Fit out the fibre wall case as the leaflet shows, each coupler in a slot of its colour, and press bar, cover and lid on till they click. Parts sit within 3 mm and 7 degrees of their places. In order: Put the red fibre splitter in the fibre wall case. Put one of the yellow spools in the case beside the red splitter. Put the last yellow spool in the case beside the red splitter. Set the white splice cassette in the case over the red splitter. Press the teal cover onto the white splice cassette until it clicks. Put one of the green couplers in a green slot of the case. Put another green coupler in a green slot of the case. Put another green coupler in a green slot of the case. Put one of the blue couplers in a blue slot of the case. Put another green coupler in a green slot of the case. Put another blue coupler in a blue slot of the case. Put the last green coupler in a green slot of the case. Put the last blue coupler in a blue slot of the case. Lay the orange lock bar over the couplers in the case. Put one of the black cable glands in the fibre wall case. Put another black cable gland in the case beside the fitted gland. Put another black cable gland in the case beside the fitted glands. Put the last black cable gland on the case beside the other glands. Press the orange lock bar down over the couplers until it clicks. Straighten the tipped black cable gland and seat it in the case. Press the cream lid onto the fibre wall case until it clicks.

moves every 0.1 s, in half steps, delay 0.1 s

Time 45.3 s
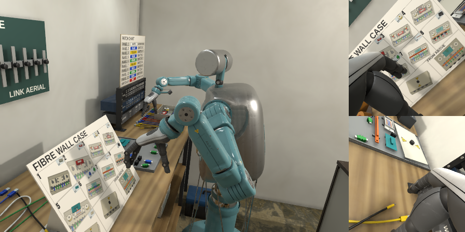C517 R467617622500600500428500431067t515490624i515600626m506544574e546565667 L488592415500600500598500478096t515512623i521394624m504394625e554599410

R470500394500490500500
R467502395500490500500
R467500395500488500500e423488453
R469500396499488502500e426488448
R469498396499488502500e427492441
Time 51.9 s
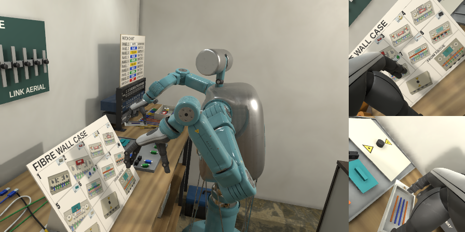C517 R456617586500600500400500504058t515498625i516598626m506544563e519556648 L488592415500600500598500478096t515512623i521394624m504394625e555599410

R524500583501538498500e538496536
R524500583501538498500
R525500581501538498500
R525500581501538498500
R524500583503538499500
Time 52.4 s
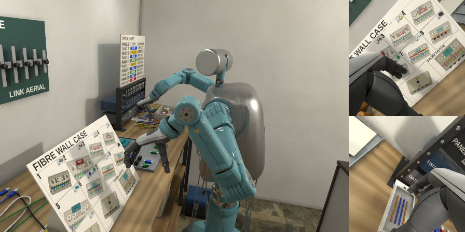C517 R462617606500600500406500535058t515498625i516598626m506544563e527556655 L488592415500600500598500478096t515512623i521394624m504394625e555599410

R524500583502538501500e542502528
R524500583500538500500e542500527
R524500583501538498500e538502522
R524500583501538498500e540506523
R524500583501538498500e539504520
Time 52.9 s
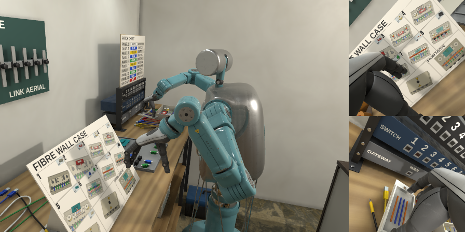C517 R468617628500600500423500564058t515498625i516598626m506544563e538557663 L488592415500600500598500478096t515512623i521394624m504394625e554599410

R524500583500538500500
R524500583502538501500
R526502584503538499500
R524500583501538498500
R524500583500538500500
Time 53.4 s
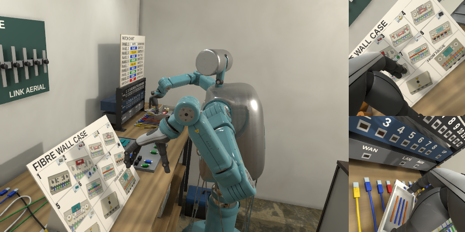C517 R475617649500600500450500587058t515498625i516598626m506544563e548560667 L488592415500600500598500478096t515512623i521394624m504394625e555599410

R524500583500538500500e523504508
R524500583500538500500e520502506
R524498583500538500500e516504504
R525498581503538499500e516500504
R525500581503538499500
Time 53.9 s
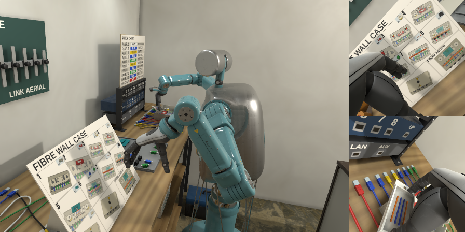C517 R482616673500600499486501599058t515498625i516598626m506544563e555561670 L488592415500600500598500478096t515512623i521394624m504394625e554599410

R524502583502538501500
R524502585500538500500
R524500583500538500500
R525506578501538498500
R523518573503536499500
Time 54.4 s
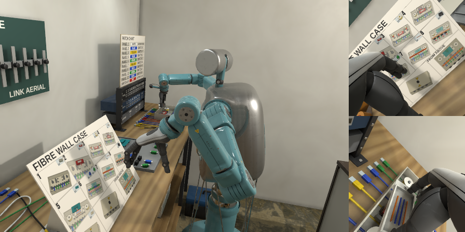C517 R487617693500600499517501598058t515498625i516598626m506544563e556562670 L488592415500600500598500478096t515512623i521394624m504394625e555599410

R516532556502532501500
R508540531502524501500
R504534513500514500500
R501518503
R500504500
